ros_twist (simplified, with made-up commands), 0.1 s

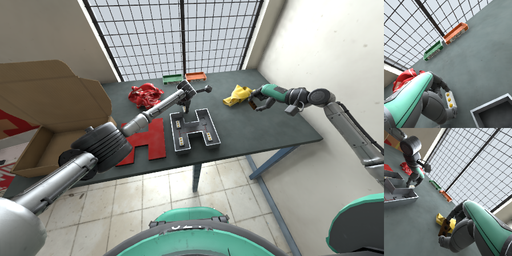R 546 -319 130, 33 21 -92, 78 48 39, 25, tips 14 18 124, 15 71 125, 6 45 63, -10 43 56, -22 41 50. L 653 -10 18, 0 0 -100, -98 -21 0, 24, tips 15 -19 124, 16 -72 125, 6 -43 71, -10 -40 63, -21 -39 57. Base. Head -4 46. Camera 128 -6 520, 61 -5 -79, -7 -100 1

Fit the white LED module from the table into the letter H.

right_twist: {linear: {x: 0.000, y: 0.000, z: 0.000}, angular: {x: 0.00, y: 0.00, z: 0.00}}
right_gripper: {position: 0.010}
right_thumb: {thumb_x: 0.000, thumb_y: 0.000, thumb_z: 0.000}
right_index: {index_x: 0.000, index_y: 0.000, index_z: 0.000}
right_middle: {middle_x: 0.000, middle_y: 0.000, middle_z: 0.000}
right_ring: {ring_x: 0.000, ring_y: 0.000, ring_z: 0.000}
right_little: {little_x: 0.000, little_y: 0.000, little_z: 0.000}
left_twist: {linear: {x: 0.000, y: 0.000, z: 0.100}, angular: {x: 0.00, y: 0.00, z: 0.00}}
left_gripper: {position: 0.009}
left_thumb: {thumb_x: 0.000, thumb_y: 0.000, thumb_z: 0.000}
left_index: {index_x: 0.000, index_y: 0.000, index_z: 0.000}
left_middle: {middle_x: 0.000, middle_y: 0.000, middle_z: 0.000}
left_ring: {ring_x: 0.000, ring_y: 0.000, ring_z: 0.000}
left_little: {little_x: 0.000, little_y: 0.000, little_z: 0.000}
cmd_vel: {linear: {x: 0.000, y: 0.000}, angular: {z: 0.00}}
head: {pan: 0.00, tilt: 0.00}
